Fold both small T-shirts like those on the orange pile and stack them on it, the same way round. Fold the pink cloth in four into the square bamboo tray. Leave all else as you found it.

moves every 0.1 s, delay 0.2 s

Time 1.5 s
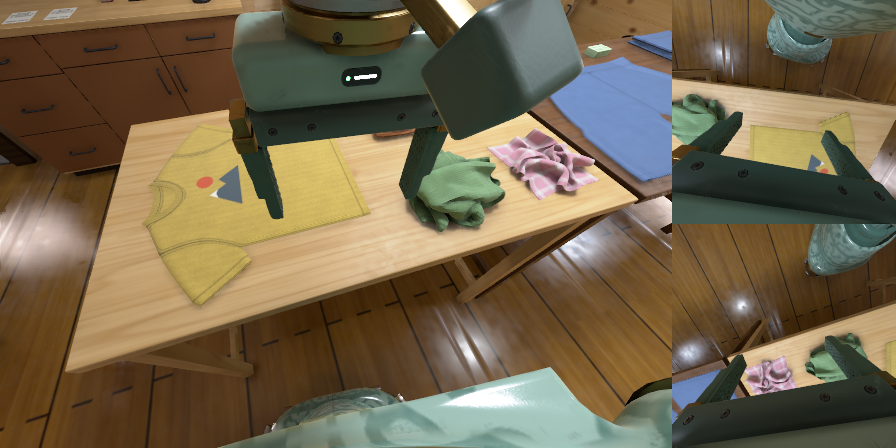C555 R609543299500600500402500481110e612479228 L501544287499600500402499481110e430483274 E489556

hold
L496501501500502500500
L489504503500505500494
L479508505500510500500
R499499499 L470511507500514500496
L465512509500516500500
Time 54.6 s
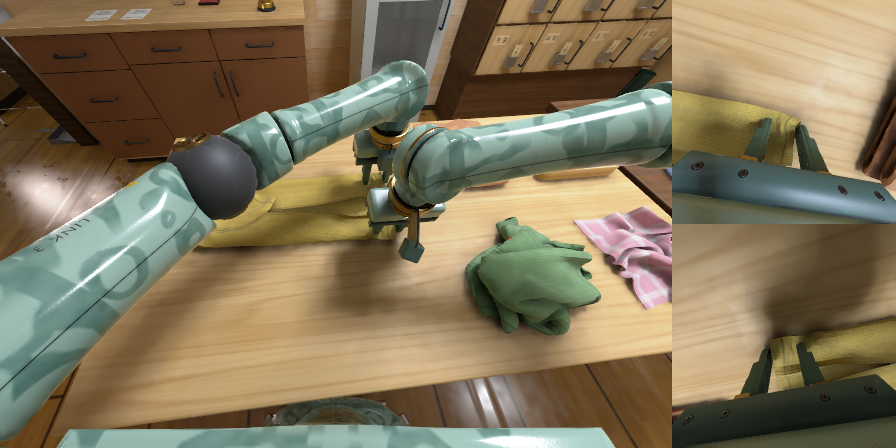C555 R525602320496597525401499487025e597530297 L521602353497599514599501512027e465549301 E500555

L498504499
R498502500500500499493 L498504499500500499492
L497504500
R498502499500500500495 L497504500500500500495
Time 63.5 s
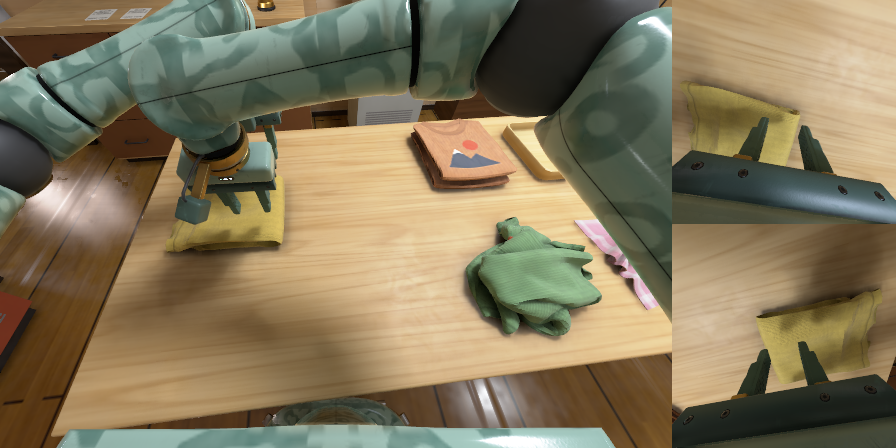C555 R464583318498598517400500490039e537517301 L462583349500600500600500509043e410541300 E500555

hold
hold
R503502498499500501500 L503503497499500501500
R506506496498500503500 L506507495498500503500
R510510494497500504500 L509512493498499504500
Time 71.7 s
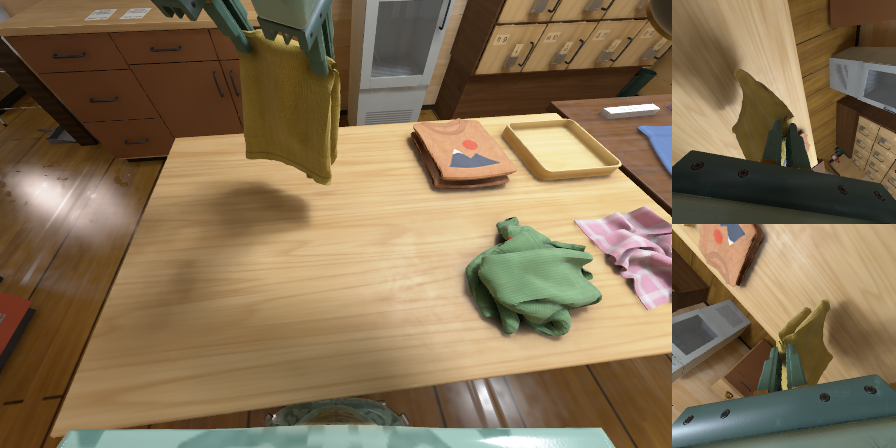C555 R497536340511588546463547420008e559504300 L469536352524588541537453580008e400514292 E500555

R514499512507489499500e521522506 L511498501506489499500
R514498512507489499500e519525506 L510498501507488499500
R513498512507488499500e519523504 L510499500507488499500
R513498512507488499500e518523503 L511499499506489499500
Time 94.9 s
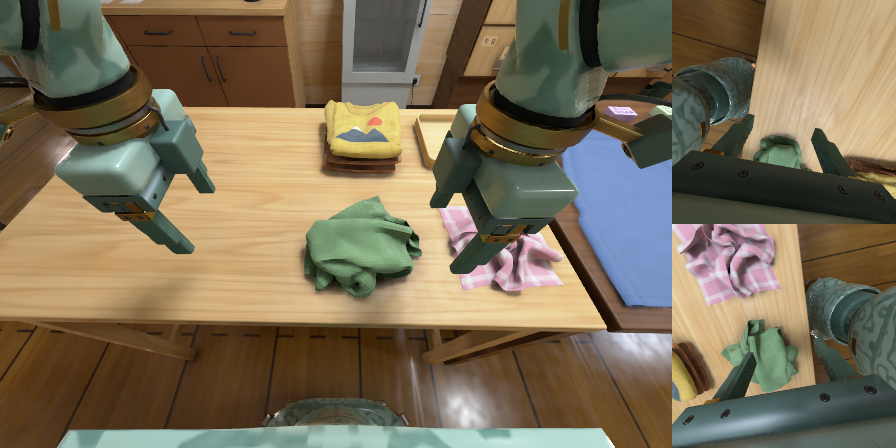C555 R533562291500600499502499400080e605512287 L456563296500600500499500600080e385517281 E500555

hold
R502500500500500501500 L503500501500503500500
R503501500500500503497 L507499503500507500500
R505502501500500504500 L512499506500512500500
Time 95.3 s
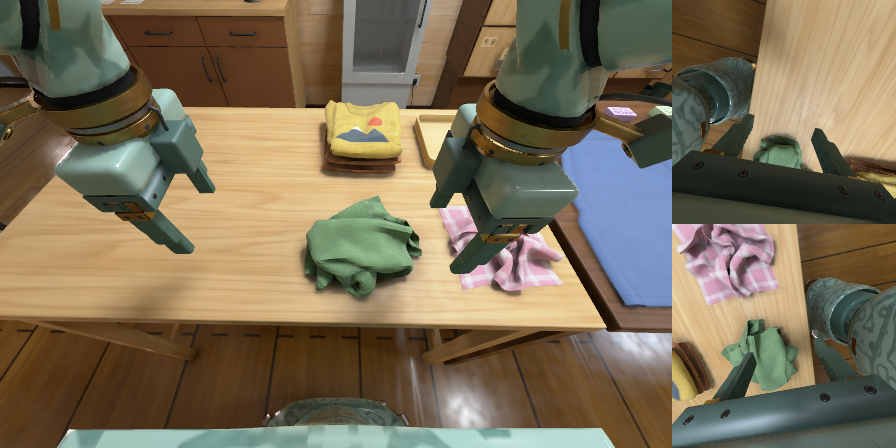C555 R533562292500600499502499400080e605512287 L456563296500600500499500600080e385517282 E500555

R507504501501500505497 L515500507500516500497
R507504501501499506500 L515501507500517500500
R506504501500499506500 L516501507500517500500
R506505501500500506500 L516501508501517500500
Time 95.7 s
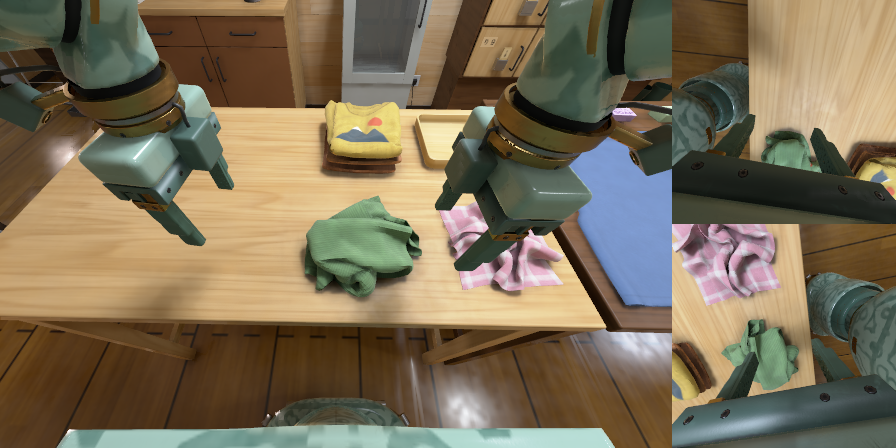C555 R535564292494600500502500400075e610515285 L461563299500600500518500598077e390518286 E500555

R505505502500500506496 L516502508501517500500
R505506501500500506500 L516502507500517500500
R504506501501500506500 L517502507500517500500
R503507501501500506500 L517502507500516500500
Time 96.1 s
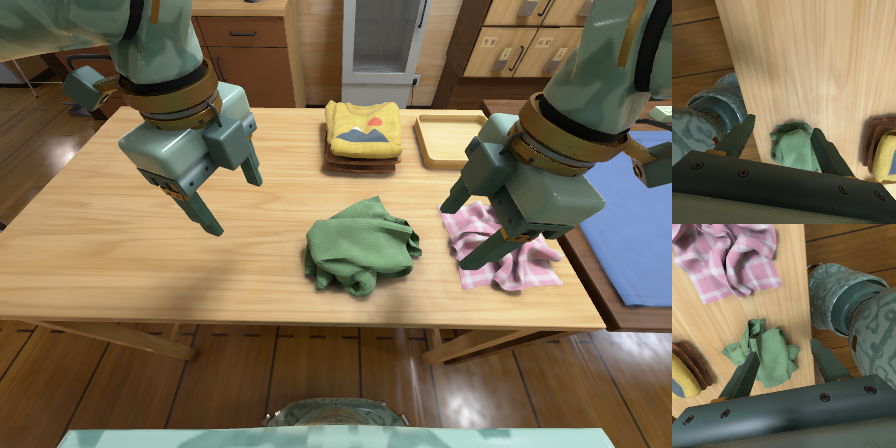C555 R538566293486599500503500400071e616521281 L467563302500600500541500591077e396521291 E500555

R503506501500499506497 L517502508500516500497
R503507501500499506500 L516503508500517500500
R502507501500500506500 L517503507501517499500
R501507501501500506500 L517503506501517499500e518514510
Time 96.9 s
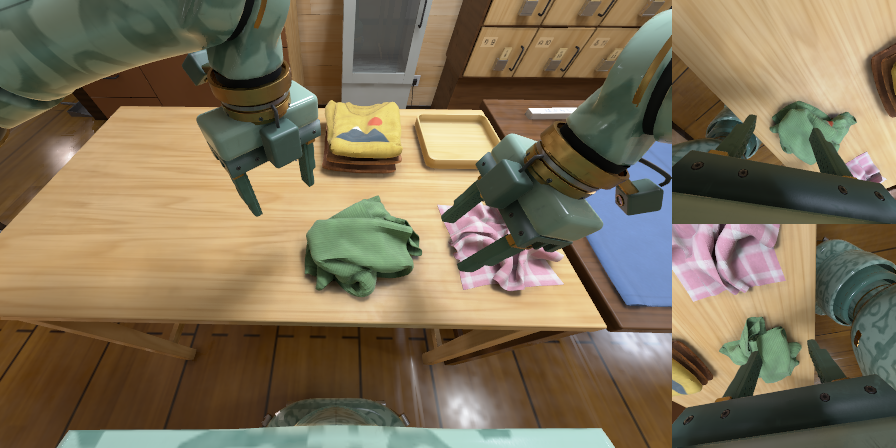C555 R540572294469595500504502400064e625532272 L481566309500600500579500561074e411528300 E500555

R500509500501500506496 L517504507501517500500
R500509501501500506500 L517504506500516500500
R499509501500500505500 L517504506500516500500
R498509501499499505500 L517506506500517500500
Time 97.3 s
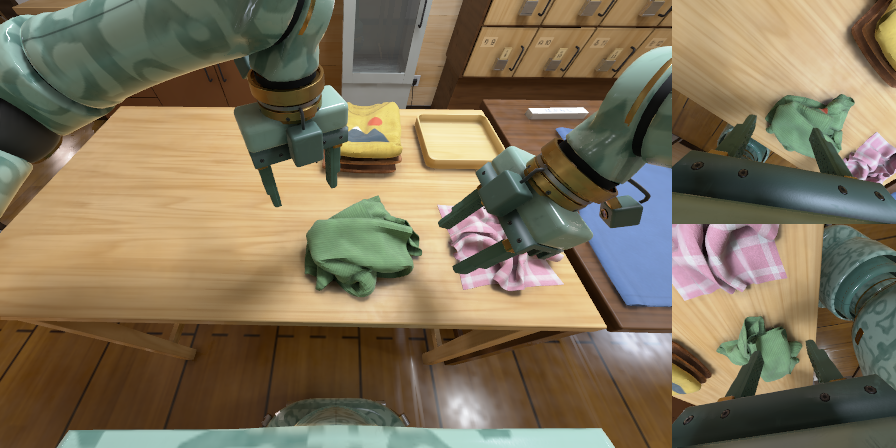C555 R540576294461592500504502400060e628536268 L489568312500600500592500540074e419532303 E500555

R497509500499499505500 L518507506501517499500e518508503
R497510500500499506500 L518508506501517499500
R497511500500499505500 L518509506500517500500
R496513500499499505500 L518511506500517500500
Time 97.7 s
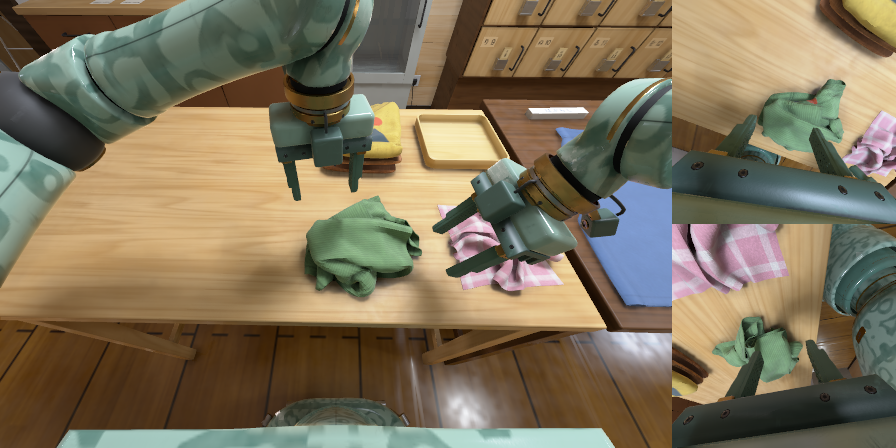C555 R539580295454589499505501400060e629540265 L496571314500600500599500516074e427536305 E500555

R495513500499500505500 L519512506501517500500e518510501
R494513500499500506500 L518512506501517499500e518510500
R494512500499499505500 L518511505501516499500e518513499
R495511501499499504500 L515510504500513500500e517514499
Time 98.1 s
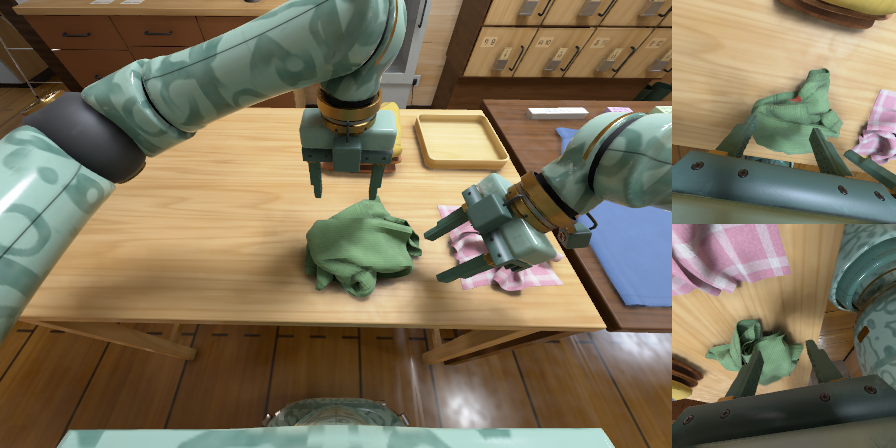C555 R537586295447585497506501400060e630543262 L504575317499600500600501491074e435541306 E500555

R496508500500500503500 L511507503500509500500
R498504500500500502500 L506503501500505500500
hold
hold
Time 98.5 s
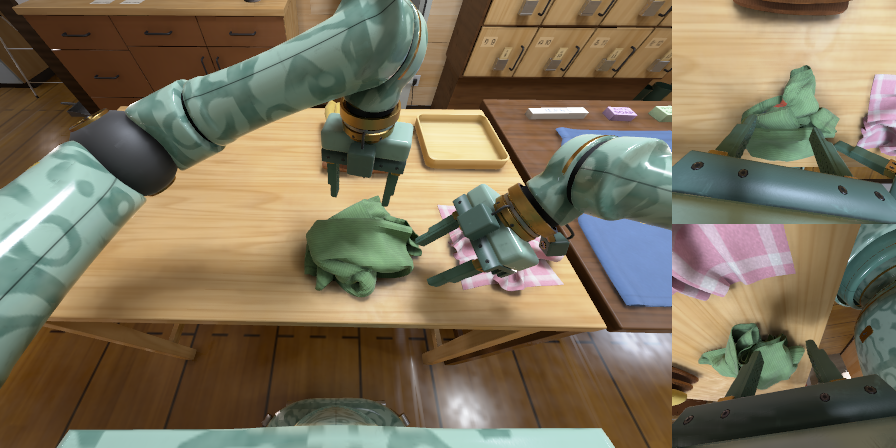C555 R535590295443582496507500400060e630546262 L509579319500600499597500475074e441545305 E500555

L499500500
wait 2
L500502500500500500497
L500506500500500500496
L500510500
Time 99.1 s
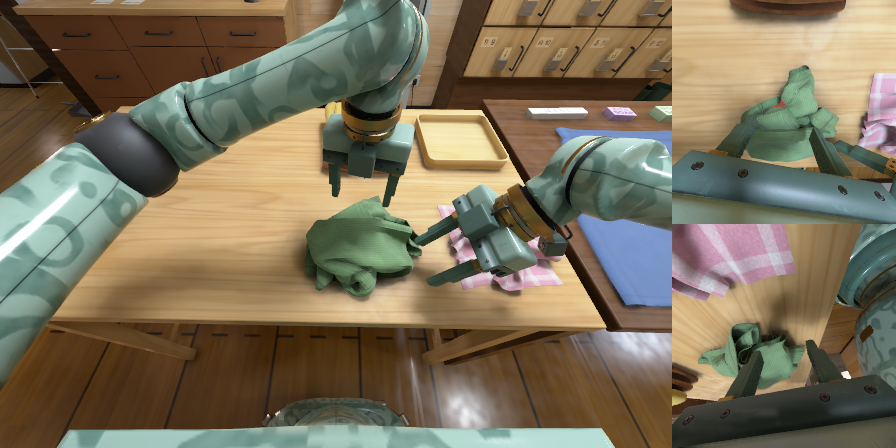C555 R535590295443582496507500400060e630546262 L509579319500600500596500474074e442546305 E500555

L499513500
L499514500
L499514500501500500497
L499514500
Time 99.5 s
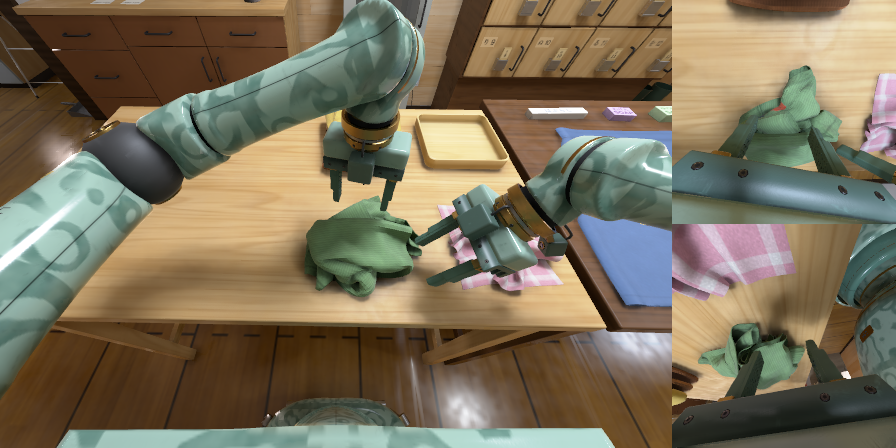C555 R535590295443582496507500400060e630546262 L509583319500600499596500474070e442549305 E500555

L499514500
L499511500
L500508500
L500504500
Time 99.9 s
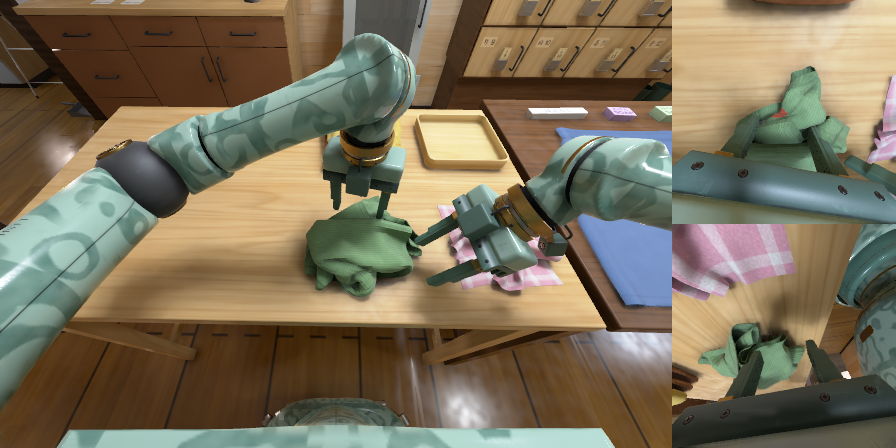C555 R535590295443582496507500400060e630546262 L509589320500600500596501473067e442554304 E500555

L500501500500500500497
hold
hold
hold
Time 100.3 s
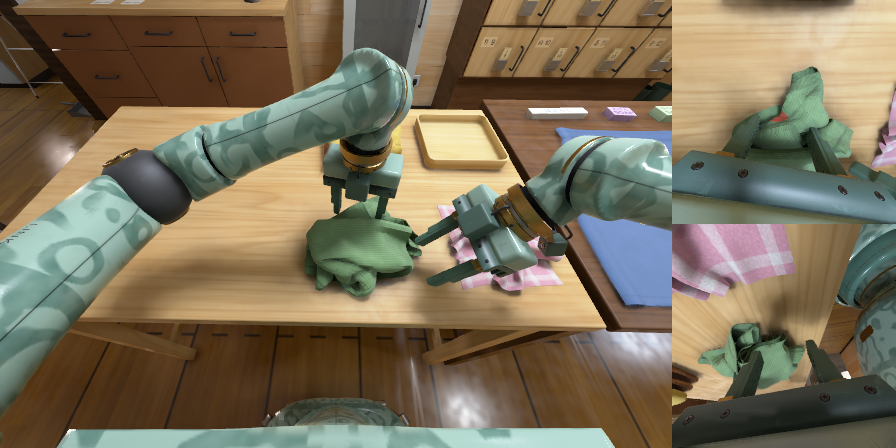C555 R535590295443582496507500400060e630546262 L509592320500600500596500474064e442556303 E500555

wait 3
L500500499500500500490
L500500498500500500490
L500500498500500500490
L500500498500500500490
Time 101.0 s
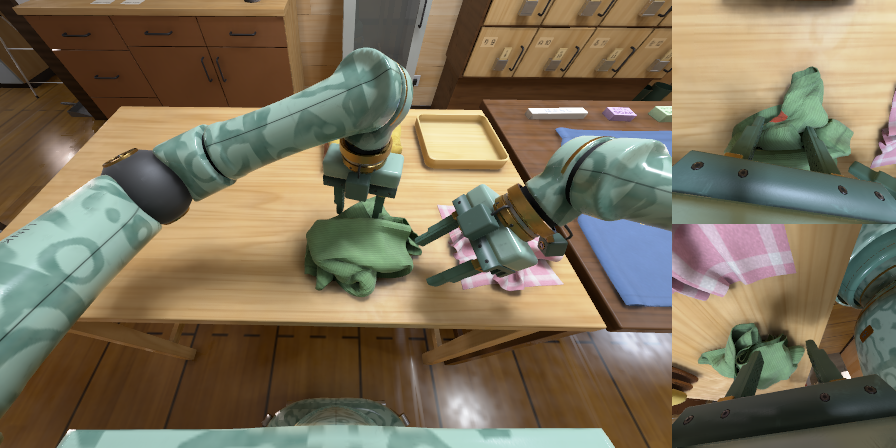C555 R535590295443582496507500400060e630546262 L509592320500600500596500474054e442556303 E500555

L500500499500500500490
L501500499500500500490
L501499499500500500490
L500499498500500500490
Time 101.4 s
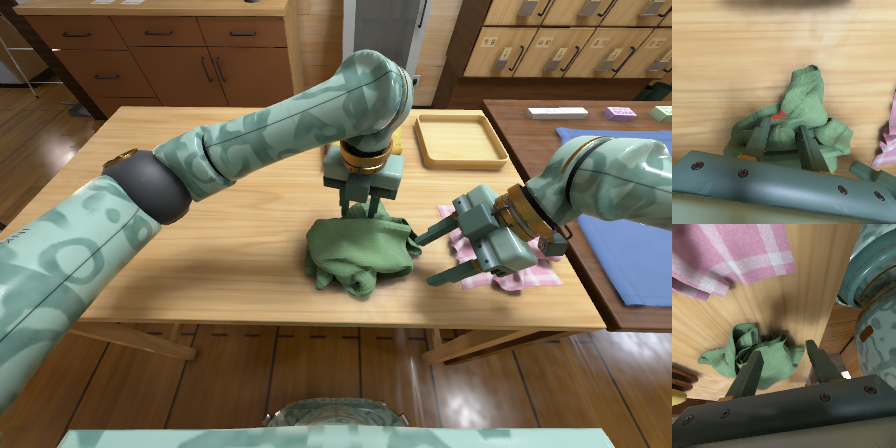C555 R535590295443582496507500400060e630546262 L509592319500600500596500473035e442556303 E500555

L500500498500500499492
L500500499
L500500500500500500490
L500499499500500500490
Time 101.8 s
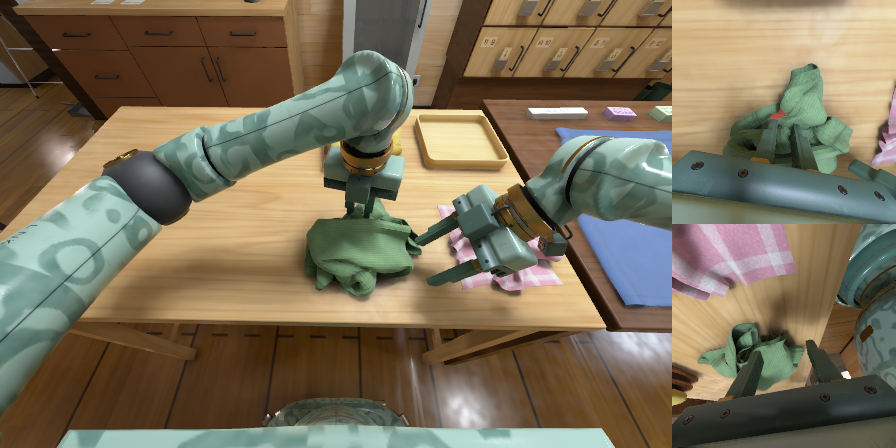C555 R535590295443582496507500400060e630546262 L509592319500600500596500474019e442557303 E500555

hold
L500500499
hold
L500500499500500500495
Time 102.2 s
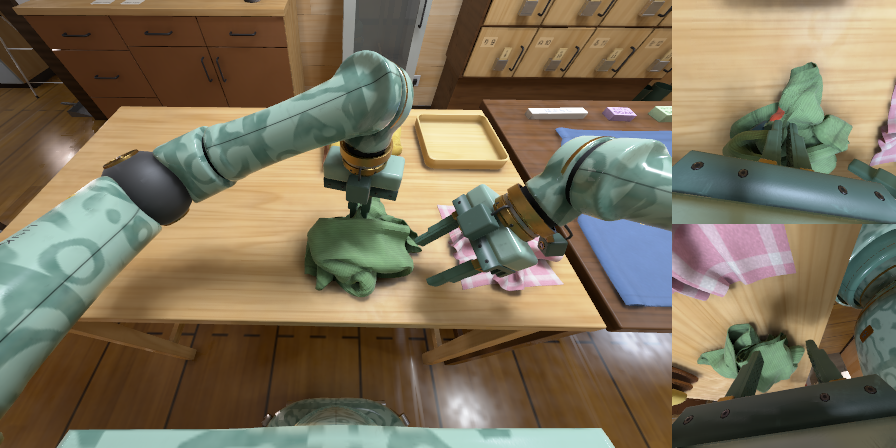C555 R535590295443582496507500400060e630546262 L510592319500600500596500474008e442557303 E500555

hold
hold
L500499499
hold
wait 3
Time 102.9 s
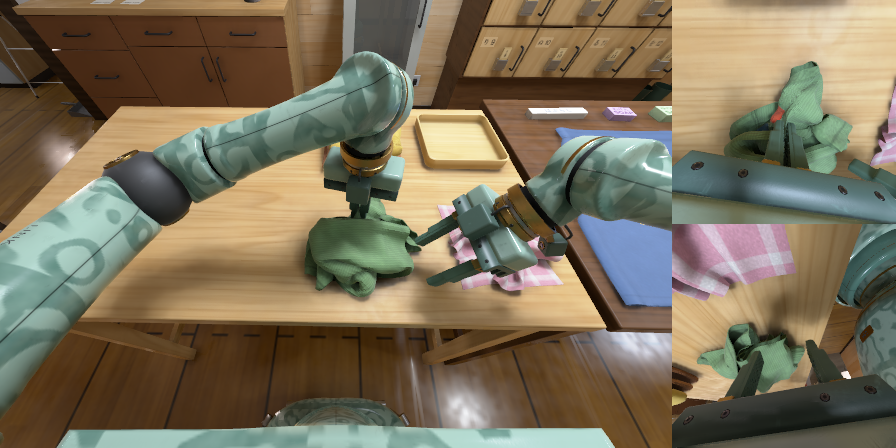C555 R535590295443582496507500400060e630546262 L510592318500600500596500474004e441557303 E500555

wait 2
L500493500500498500500
L499485500500495500500
L498476501500493500500e499479505
L497470502500491500500e499474505
L497467502500490500500e497471504
L497469502500490500500
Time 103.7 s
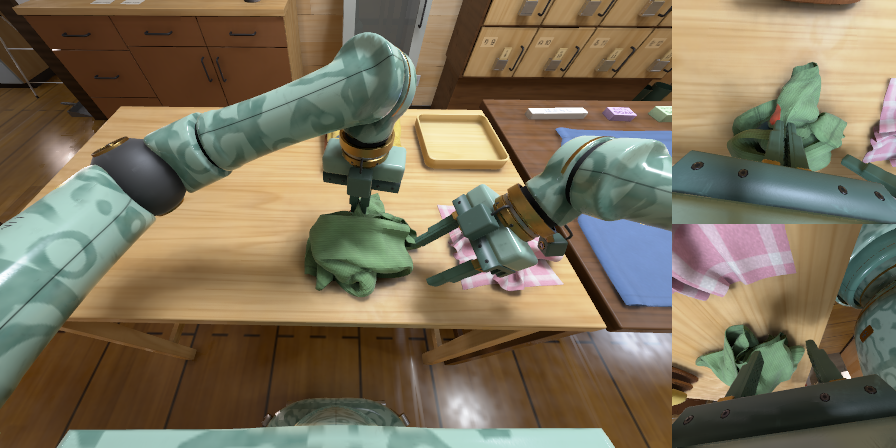C555 R535590295443582496507500400060e630546262 L509587319500600500598500479004e441552304 E500555

R500500499 L497472501499489500500
L496475501499489499500
L496477500498488497500
L496478500498487496500
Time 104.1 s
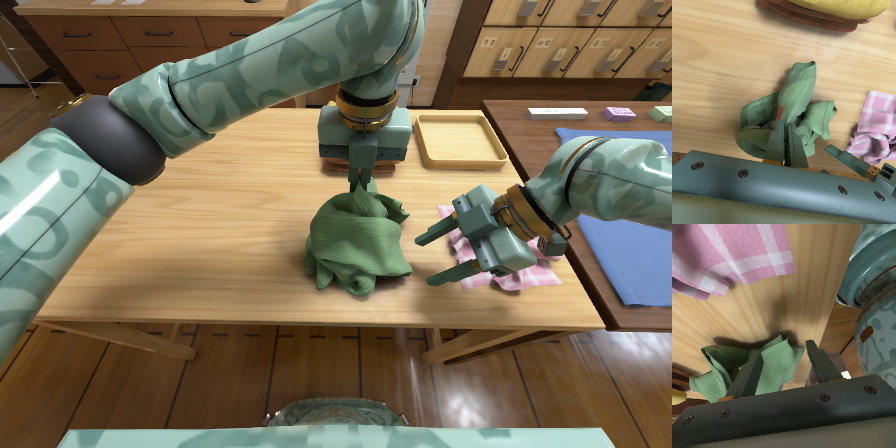C555 R535591296443582496508500400060e630546262 L508574320500600500600500494004e440540306 E500555

L496478500497487496500
L496478500497487496500
L495479501498487495500
L495479501498487495500
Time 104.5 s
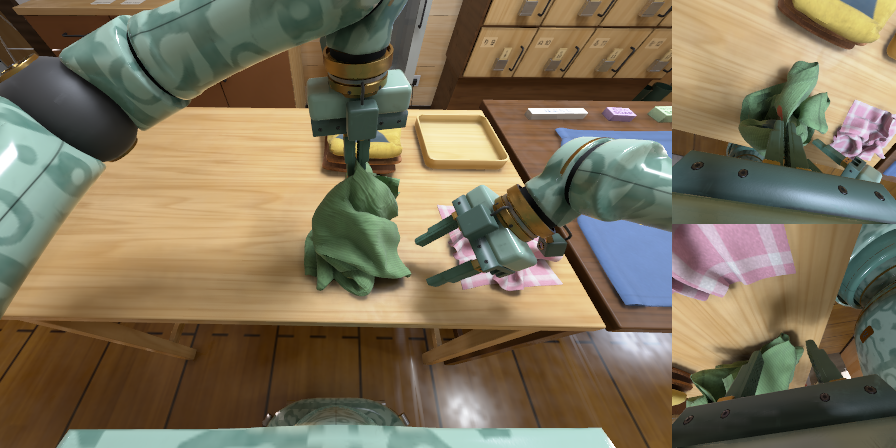C555 R535591295443582496508500400060e630546262 L506565320505600497599495512004e436532306 E500555

L494480500497487495500
L495480500497487496500
L494482501498487496500
L494482501498486496500e490493498
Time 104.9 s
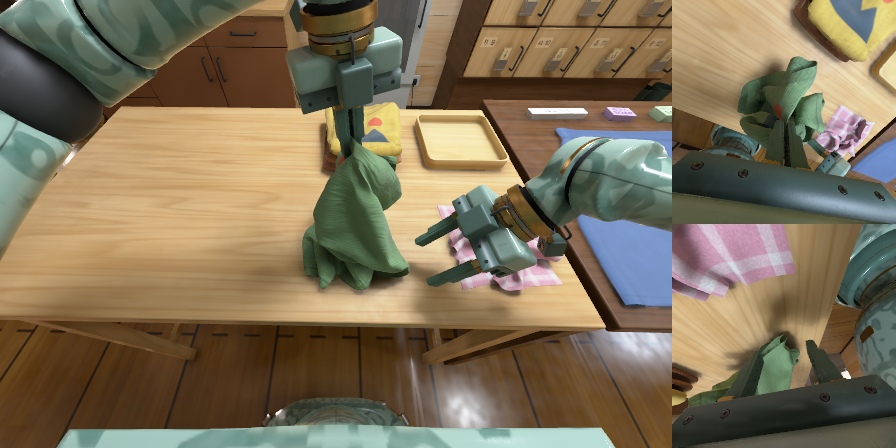C555 R535591295443582496507500400060e630546262 L504557321513599496594489531004e432527305 E500555

L494483500497486495500
L494484500497487495500
L493485501498487496500
R500499499 L493486501498487496500
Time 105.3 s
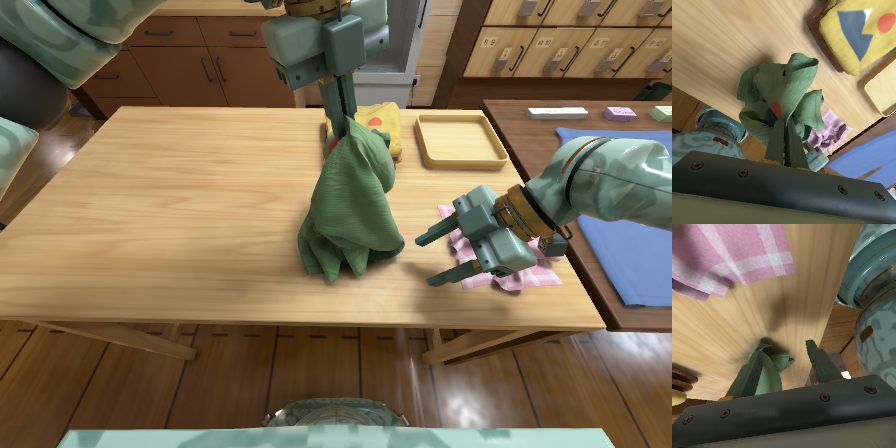C555 R535590295443582495507500400060e630546262 L502549321520598496586485549004e427523304 E500555

L493487501497487495500
L492489501497487495500
L491490501497487496500
L492491501498487496500
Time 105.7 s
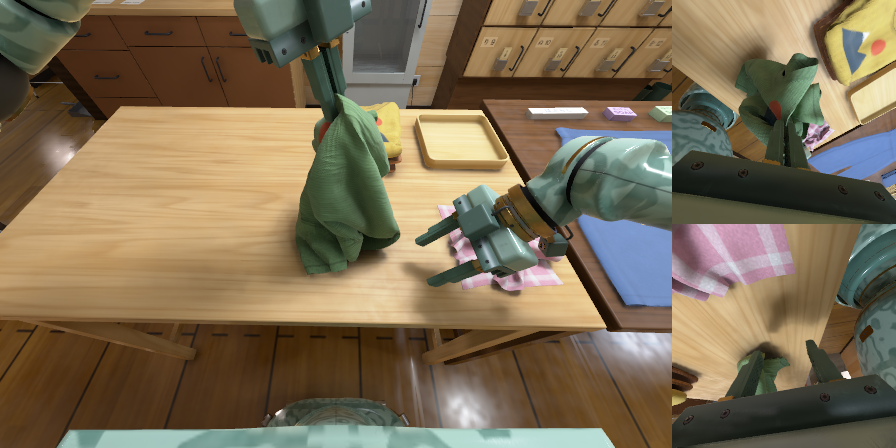C555 R535590295443582496507500400060e630546261 L499544322527596497574481565004e422520303 E500555

L493493501498489496500
L495496500499492497500
L497498500
hold
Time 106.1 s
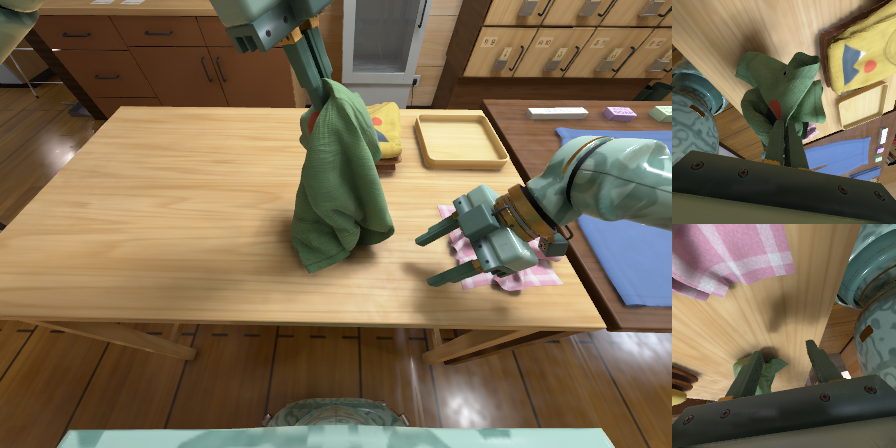C555 R535590295443582496507500400060e630546262 L496540322533594499560480578004e416519301 E500555

hold
hold
hold
hold
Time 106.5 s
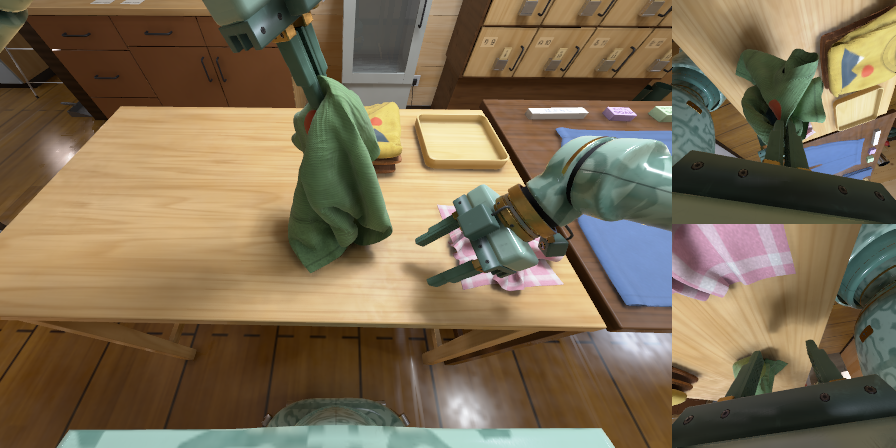C555 R535590295443582496507500400060e630546261 L495540323534594500557479579004e415519300 E500555

hold
hold
hold
hold
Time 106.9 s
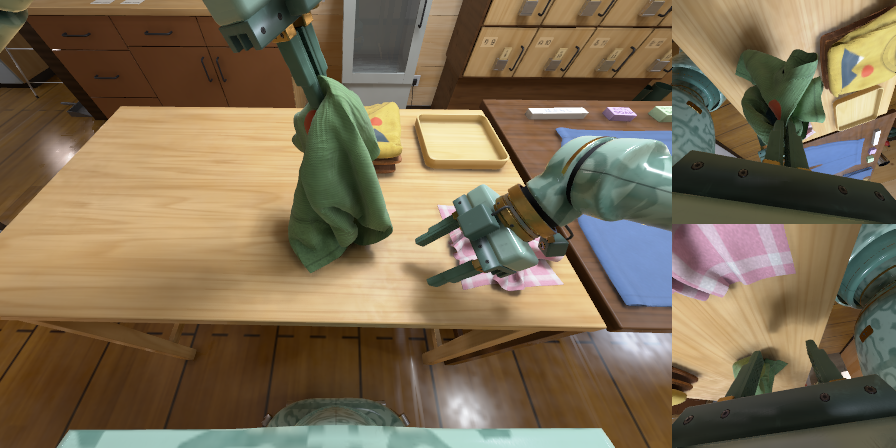C555 R535590295443582496507500400060e630546262 L495540323534594500557479579004e415519300 E500555

hold
hold
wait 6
R504495499501500496500 L500495501501499500500
R509489499501501492500 L499491503504498500500
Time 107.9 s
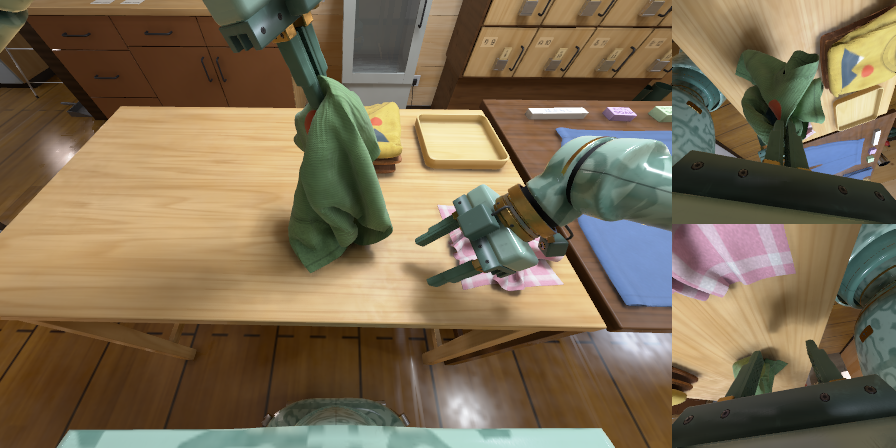C555 R535590295443582496507500400060e630546262 L495540323534594500557479579004e415519300 E500555

R514481499501502488500 L499486504506498500500
R518477500501502485500 L498483505508497499500
R518476501501502484500 L498482507509497499500
R516476502501503483497 L498484507509497499500
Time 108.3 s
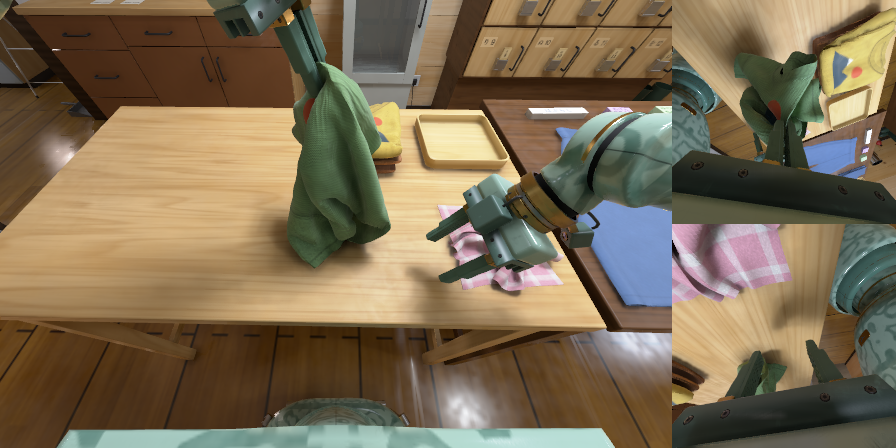C555 R540585295453588498506500400060e630543263 L495536324534594506555475579004e415517300 E500555

R513476503500502483497 L499486507509498500500
R512477505499502482500 L499486507509498500500
R511477506499502482500 L498487507509498499500
R510477508500502483500 L498489506509498499500
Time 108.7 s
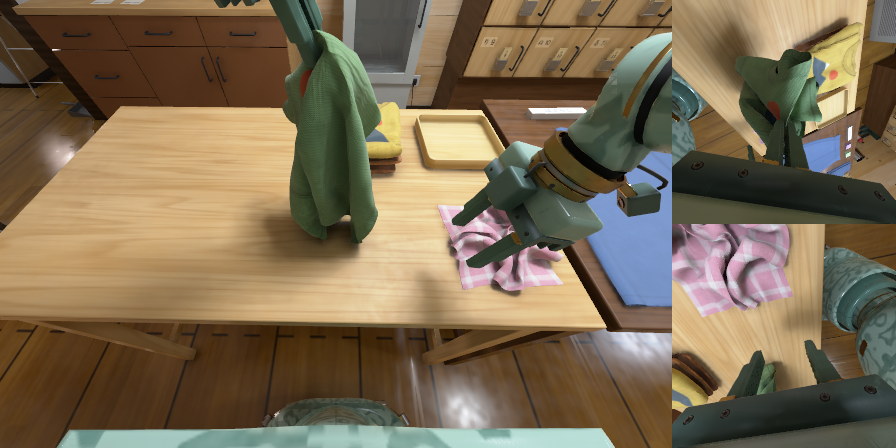C555 R546575297475597500502501400057e627535268 L494530327534592519553464577004e415514299 E500555

R508481507500501486500 L498492504508498499500
R505486505499501490497 L500494503505499500500
R503493503499501494497 L500497502503500500500
R501497501500500498500
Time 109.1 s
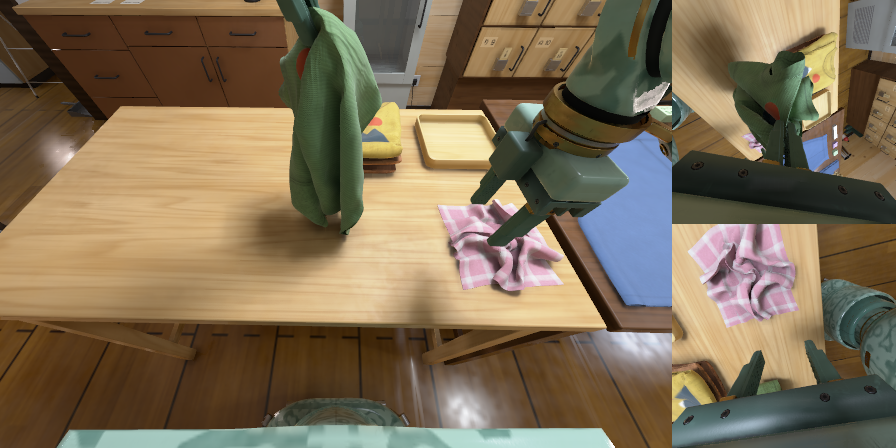C555 R550566300497600500500500400054e621524276 L494526330534589531550455574004e414512298 E500555

L500499499
hold
hold
hold
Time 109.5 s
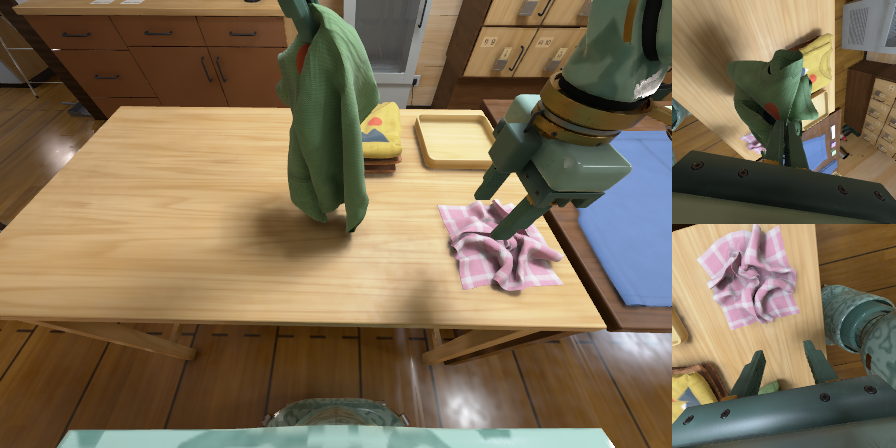C555 R551565300500600500500500400054e619521278 L494525330534588532550454573004e414512298 E500555

hold
B500504500
B500513500
B500524500
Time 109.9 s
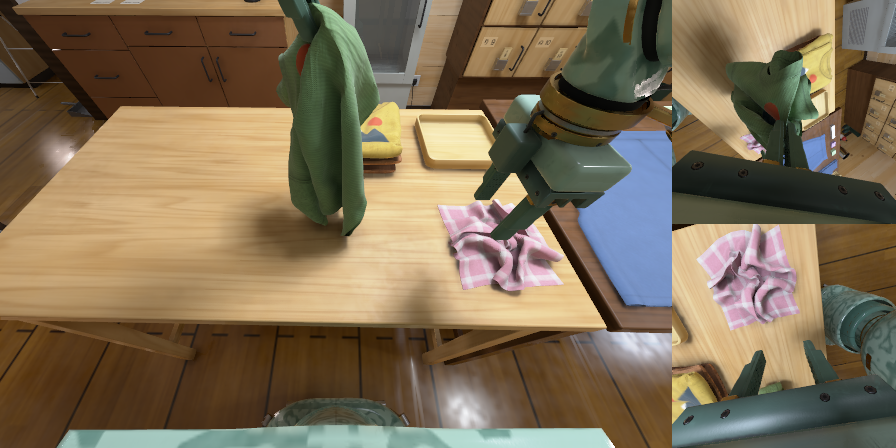C555 R551565300500600500500500400054e619521278 L494525330534588532550454573004e414512298 E500555

B500534500
B500543500
B500550500
B500557500
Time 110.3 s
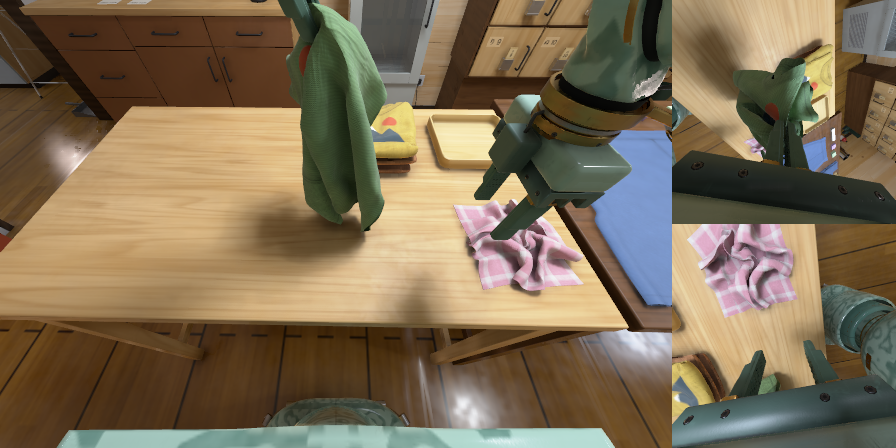C555 R550565300500600500500500400054e621521278 L494525330534588532550454573004e416512298 E500555

B500563500
B500567499
B500568500
B499569500
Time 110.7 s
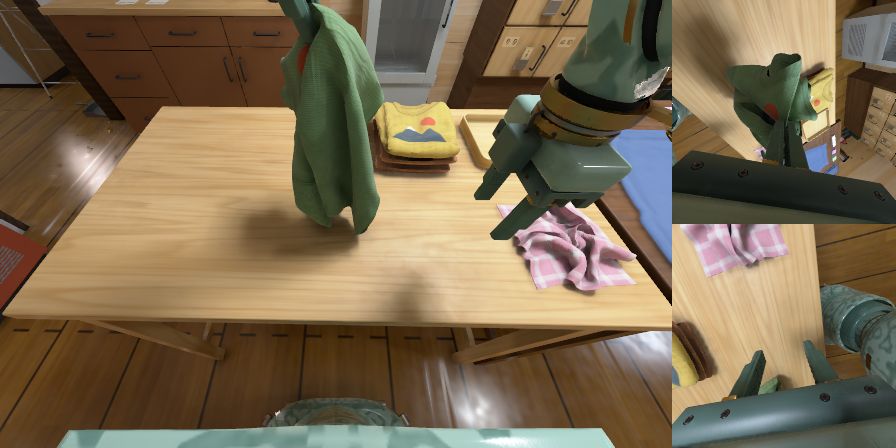C555 R551565300500600500500500400054e622521278 L494525330534588532550454573004e417512298 E500555

B499568500
B500565499
B500560500
B500554500
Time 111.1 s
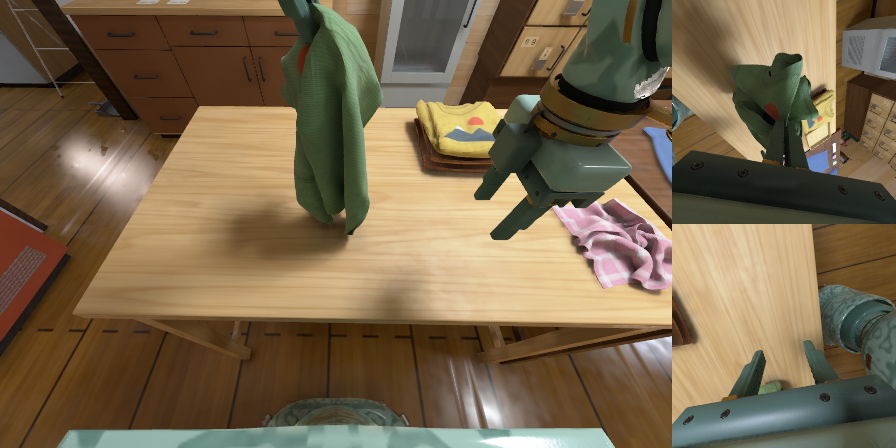C555 R551565300500600500500500400054e623521278 L494525330534588532550454573004e417512298 E500555

B500547500
B500539500
B500529500
B500519500
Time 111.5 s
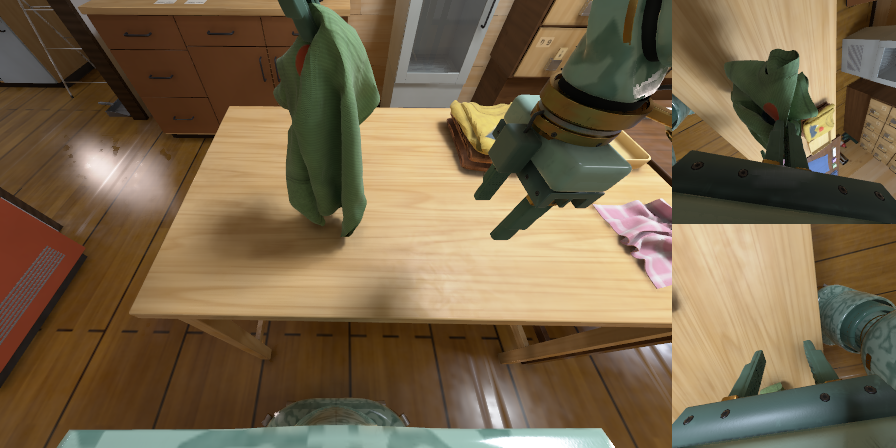C555 R551565300500600500500500400054e621521278 L494525330534588532550454573004e416512298 E500555

hold
hold
hold
hold
